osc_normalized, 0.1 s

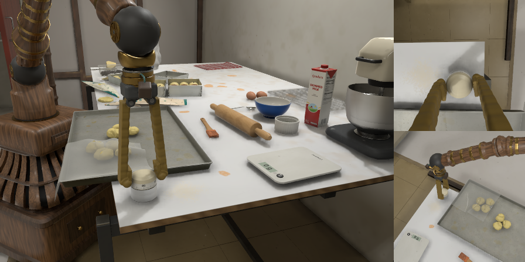R 966 -444 60, 0 0 -100, -62 -79 0, 61. Camera 1364 -984 418, -41 84 -35, 90 44 1

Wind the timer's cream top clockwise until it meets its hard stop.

[0.000, -0.001, -0.024, 0.000, 0.000, 0.000, 0.33]
